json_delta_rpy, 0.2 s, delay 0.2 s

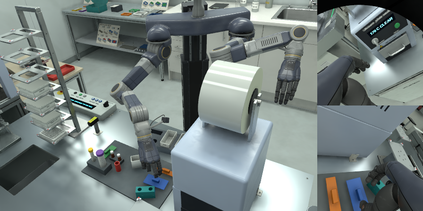R 620 -269 87, -1 0 -100, 96 26 0, 40, tips 15 19 124, 24 74 125, 6 75 125, -10 40 66, -21 39 59. L 462 269 305, 0 0 -100, -87 50 0, 96, tips 15 12 123, 21 -106 124, 4 -106 125, -13 -107 122, -28 -104 102. Base. Camera 1340 -207 898, -82 -2 -57, 3 100 -8

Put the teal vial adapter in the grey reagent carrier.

{"right": {"position": {"x": 24.9, "y": -15.6, "z": -4.4}, "rotation": {"roll": 0.1, "pitch": -0.1, "yaw": -6.0}}}
